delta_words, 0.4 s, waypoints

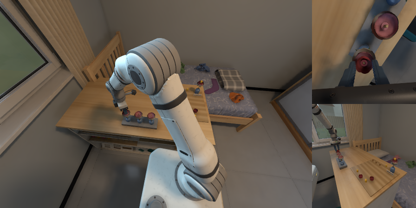R -210 601 409, 0 100 0, 44 0 -90, 34. Base. Camera 757, 0 79 61, 100 0 0

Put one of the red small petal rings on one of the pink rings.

R down 5 near 1 tipaway 0 close 34
